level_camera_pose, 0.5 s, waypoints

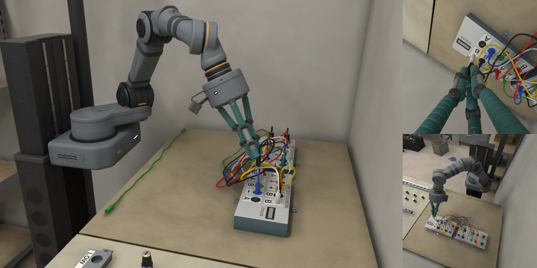R 131 350 785, 43 87 -23, -75 49 45, 8. Base. Camera 1340, 0 36 93, 100 -1 0
R533587446543587477425549545008 B500500500

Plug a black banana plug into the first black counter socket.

R533599446544586475427551545000
